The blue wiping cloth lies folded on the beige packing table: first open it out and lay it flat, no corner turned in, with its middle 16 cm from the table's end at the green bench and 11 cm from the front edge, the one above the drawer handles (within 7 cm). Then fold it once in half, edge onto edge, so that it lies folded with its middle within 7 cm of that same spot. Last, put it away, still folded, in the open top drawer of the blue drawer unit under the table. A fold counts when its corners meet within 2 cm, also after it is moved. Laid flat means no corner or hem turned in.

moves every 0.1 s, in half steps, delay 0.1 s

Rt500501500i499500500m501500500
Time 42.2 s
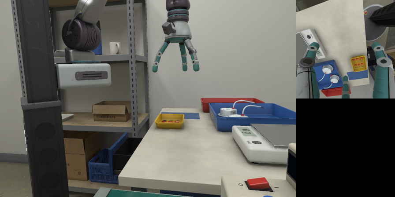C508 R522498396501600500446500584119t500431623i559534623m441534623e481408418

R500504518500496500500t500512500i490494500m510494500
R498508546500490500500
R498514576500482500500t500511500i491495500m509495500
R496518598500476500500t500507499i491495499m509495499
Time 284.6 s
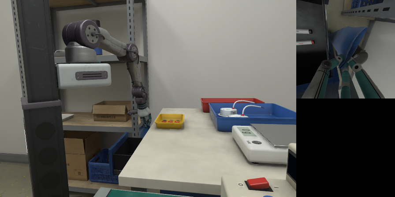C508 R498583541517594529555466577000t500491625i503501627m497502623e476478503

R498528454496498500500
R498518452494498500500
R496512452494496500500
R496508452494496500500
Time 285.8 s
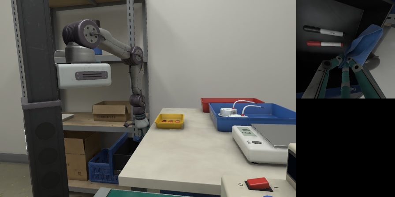C508 R494593515513597519549477584000t500491625i503502627m497502623e482481498

hold
hold
hold
hold
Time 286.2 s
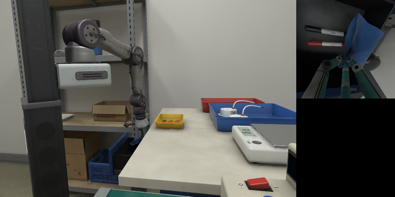C508 R494593515513598518549478584000t500491625i503502627m497502623e483481498

hold
hold
hold
hold
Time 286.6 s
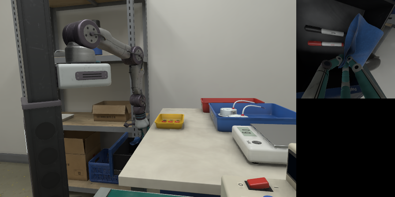C508 R494593515513598518549478584000t500491625i503502627m497502623e483481498

hold
R500498494
R498502478496498502500
R494504460492496504500
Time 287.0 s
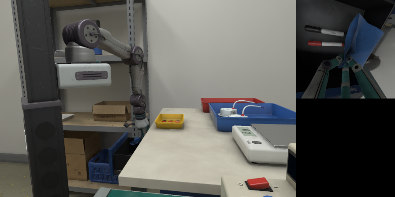C508 R494593515513598518549478584000t500491625i503502627m497502623e483481498

R490508450490494504500
R490508448490494506500
R492512448490496506500
R494514450488496506500
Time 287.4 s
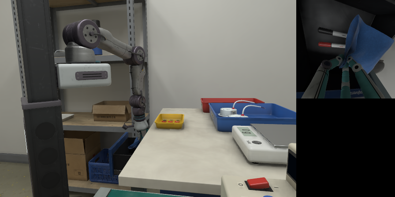C508 R492595505509599511546486587000t500491625i503502627m497502623e486482496

R494520452488496508500
R494524456488496508500
R496528460490496508500
R498532466490496508500
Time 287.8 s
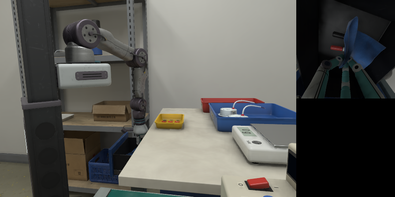C508 R491599496503600504544495589000t500491625i503502627m497502623e488486492

R498536474492496508500
R498536480492496506500
R498536484494498506500
R500536488494498506500
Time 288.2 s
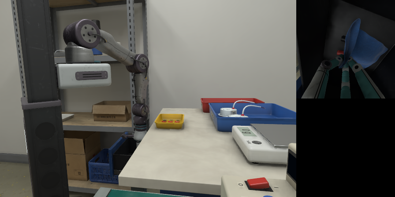C508 R490607491498600498542503591000t500491625i503502627m497502623e488494488

R500538490494498506500
R498534492494498506500
R498520496
hold
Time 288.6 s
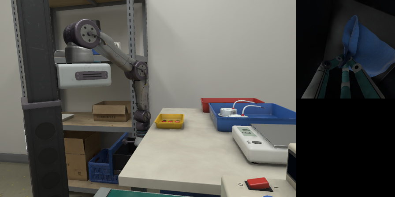C508 R490613489494600494541508591000t500491625i503502627m497502623e487500486

R500500498
hold
Rt500535472i459477454m532481461
Rt500527481i468481468m525485474
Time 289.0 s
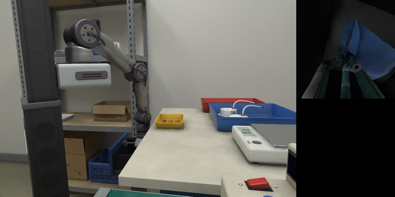C508 R490614489494600494541508591000t500491625i503502627m497502623e486501485

Rt500509493i489494488m507496492
Rt500496497i508505495m492505499
Rt500494498i511506496m489506500
Rt500494499i512507496m488507502
Rt500496500i509505499m492505502
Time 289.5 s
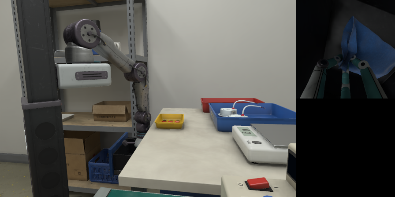C508 R490614489494600494541508591010t500486623i509505623m490506622e486501485

Rt500499501i503502501m497501501
Rt500501500
Rm501499500
Rt500502499m502499499
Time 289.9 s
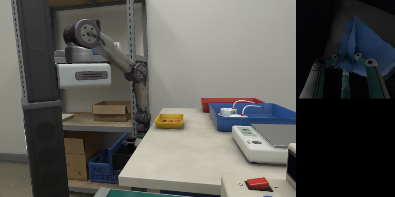C508 R490614489494600494541508591019t500485623i514508623m486508623e486501485

Rt500505498i495497497m506496497
Rt500507497i492495495m509495495
Ri493496496m507496497
R500498500t500502500i497498499m503498499
R500482500i501501501m500500501
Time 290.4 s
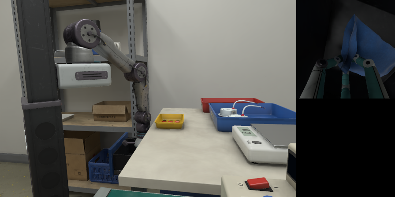C508 R490614489494600494541508591005t500490621i508505620m492504620e486501485

R500464498502500498500t500499501i502501502m499501501
R500452500
R500450500502500498500i502501501m498501501
R500448500502500498500i502501501
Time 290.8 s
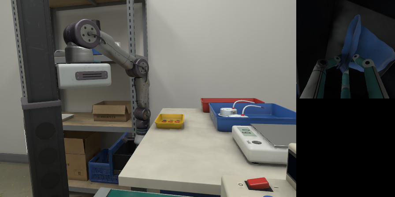C508 R490609489495600495541507591007t500489622i509505621m492505621e489495487

R500446500502500498500t500499501m498501501
R500442506504500496500i502501501
R500438514506500494500m499501501
R500434526508500492500
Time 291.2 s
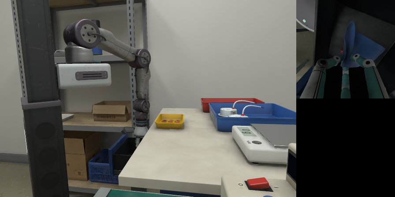C508 R490598490497600497541504591011t500488623i511506622m490506622e491484490

R500430536512500490500t500497500i502501501m497502501
R498428542514500490500
R500430542514500490500
R500440536512500492500
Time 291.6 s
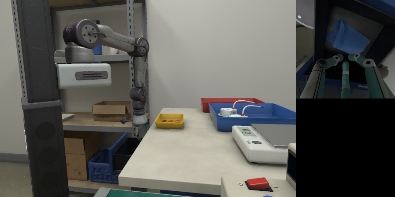C508 R490583497504600504541495591015t500486623i513507623m488507623e489470495

R500452528510500494500
R498472516506500496500
R500488506
R500498500
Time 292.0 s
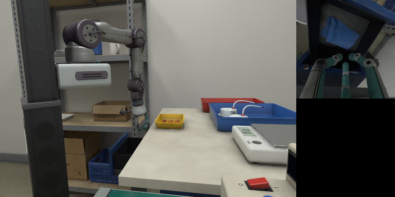C508 R490573503509599511540486590017t500485623i513508623m487508623e486460497

hold
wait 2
Rt500501501m500500501
Rt500509501i497499501m500500503
Rt500526496i499500506m501499504
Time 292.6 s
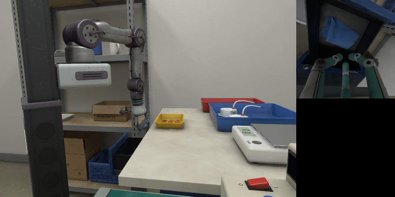C508 R490573503509599511540486590017t500485623i513508623m487508623e486460497

Rt500537489i499500507m502499505
Rt500533486m501499505
Rt500521489
hold
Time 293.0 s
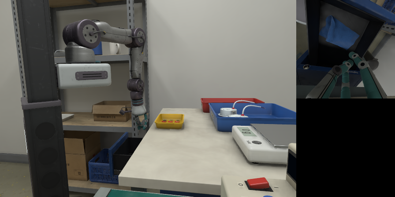C508 R490573503509599511540486590020t500518616i514508630m486508629e486460497

Rt500501499m504498498
Rt500497502i492496493m507496492
Rt500487508i497498481m504498481
Rt500477512i501501467m498501468
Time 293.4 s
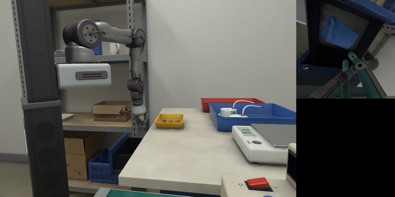C508 R490573503509599511540486590019t500526611i511506630m491505628e486460497

Rt500479510i506503467m492504468
Ri507504479
Rt500484508i503501486m500500486
Rt500492503i503502498m498501497
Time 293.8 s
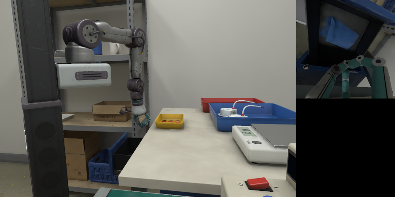C508 R490573503509599511540486590009t500505622i512507595m488507594e486460497

Ri502501497m499501498
R498498500500510502500
R492498502500532506500i500500498
R484500506500554510500
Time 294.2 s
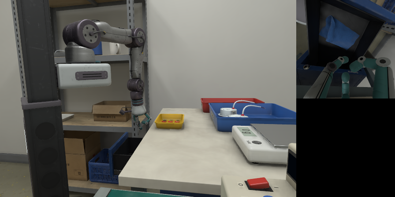C508 R490573503508599511543487589008t500500623i514508592m487508591e486460498

R476500508498574512500
R476500508498584512500
R478500508496590512500
R482504504496590510500
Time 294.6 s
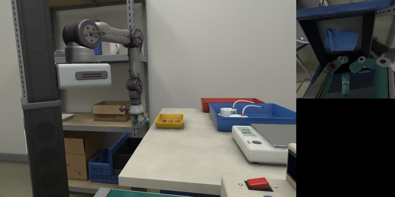C508 R485574505504600506584493554008t500500623i514508591m486508591e482460500

R488508502496590508500
R496512500496592506500
R498514498496592504500
R498514496496590504500
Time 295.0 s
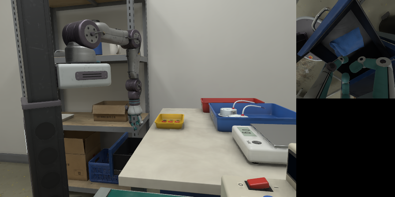C508 R483576506501600501600499493008t500500623i514508591m486508591e480462501

R498512498494590502500
R498512498494590502500
R498514498494590502500
R498518496492590500500
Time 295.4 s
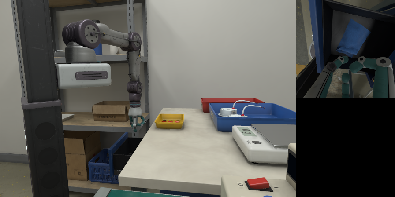C508 R483578506499600498581500441008t500500623i514508591m486508591e480464502

R496528496490592500500
R494550494488584500500
R490578490486568500500
R488598488486550502500
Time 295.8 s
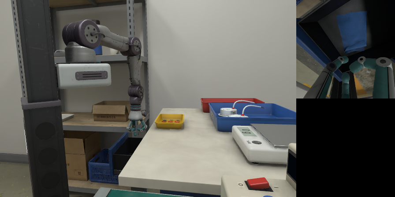C508 R482585505495600493531494405008t500500623i514508591m486508591e480471501

R490606488486532502500
R492598490488518504500
R494578492492506502500
R496550496498502502500
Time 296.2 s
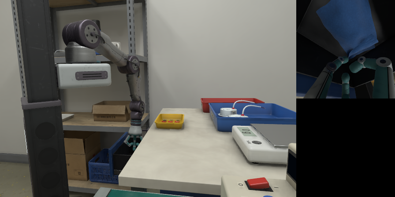C508 R480605503490598484506484401008t500500623i514508591m486508591e477495497

R498522498500500500500
hold
hold
hold
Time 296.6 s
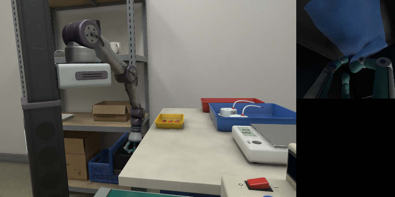C508 R479612502489598482506483402008t500500623i514508591m486508591e474503494

hold
hold
R500498502
hold
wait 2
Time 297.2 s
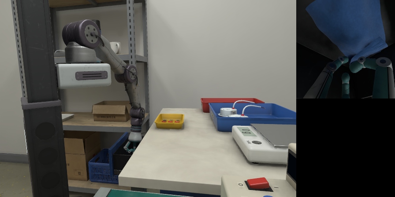C508 R479612503489598482506483402008t500500623i514508591m486508591e474503494

R496512494
R492524490
R492526490
R496514494
R498504498
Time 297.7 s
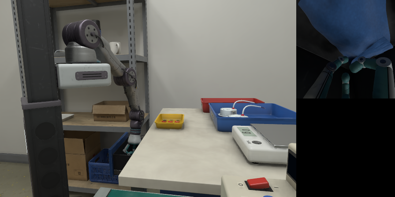C508 R478615501489598482506483402008t500500623i514508591m486508591e473507492

hold
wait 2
R500498498
Re504494508
Re508492516
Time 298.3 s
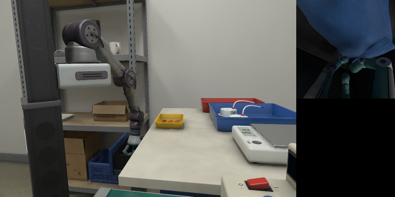C508 R478616501489598482506483402008t500500623i514508591m486508591e472508491

R500498500e510490520
Re512490522
Re512490522
Re510492520
